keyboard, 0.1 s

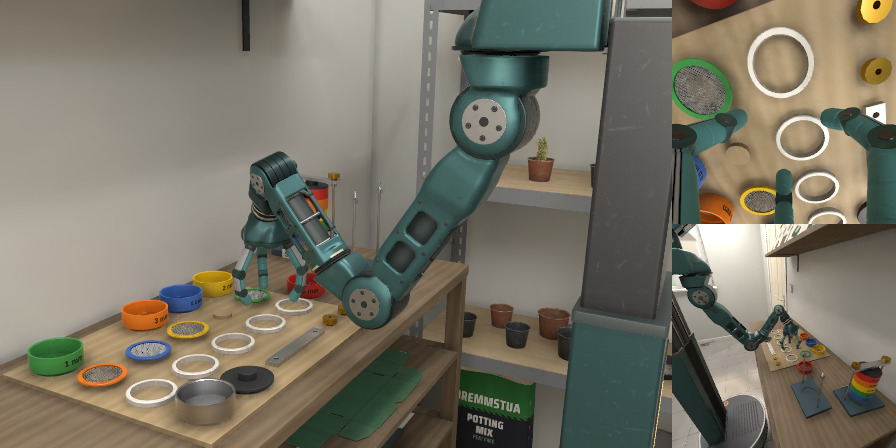R -119 446 1230, 0 100 0, 27 0 -96, 82, tips 0 -49 152, 42 24 152, -43 25 152. Base. Camera 509, 0 25 97, 100 -2 0

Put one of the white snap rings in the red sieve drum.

> a5 f1 s15 q4
